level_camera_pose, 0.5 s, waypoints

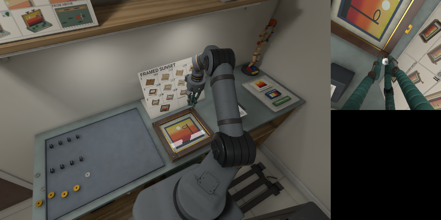R 167 743 670, -1 100 -1, -98 -1 -19, 22. Base. Head -26 50. Camera 825, 0 77 64, 100 0 0
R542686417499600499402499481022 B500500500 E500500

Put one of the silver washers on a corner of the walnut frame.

R544687419500600500402500481013
